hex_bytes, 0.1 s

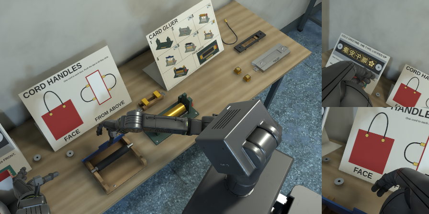R -225 1185 664, -36 88 -31, -64 1 77, 54, tips 13 6 105, 20 73 106, 6 73 106, -8 34 55, -18 32 50. L -331 854 370, 23 57 79, 97 -16 -16, 81, tips 13 10 103, 18 -89 104, 3 -89 105, -11 -90 102, -24 -88 86. Base. Camera 1303, 0 82 57, 100 0 0

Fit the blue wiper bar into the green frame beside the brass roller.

80080080080080080052A800800800800800800800800800800800800800800800800800800800800800000800800800800800800800800800800800800800800800800800800
